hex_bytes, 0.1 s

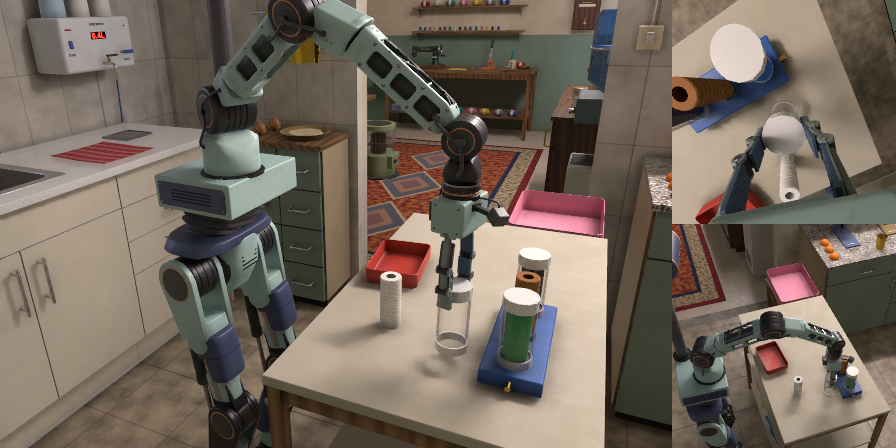R 203 478 856, 0 100 -1, -64 -1 -77, 58. Base. Camera 627, -1 37 93, 100 2 0

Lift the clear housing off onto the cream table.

800800879800800800A5D800800800
